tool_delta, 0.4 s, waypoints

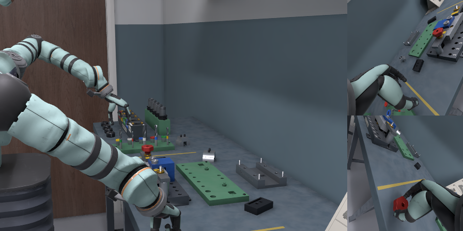R -18 462 852, 0 100 0, 71 0 70, 18, tips 13 18 104, 13 60 105, 5 37 57. L -206 345 1561, 0 100 0, -100 0 -1, 30, tips 13 -10 104, 12 -68 105, 6 -36 62. Base. Camera 500, 0 20 98, 100 1 0

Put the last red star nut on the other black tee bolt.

R517514424500500501486t501512497i501488497m500500498 L500500500500500500501t500500500i500500500m500500499 B500500500
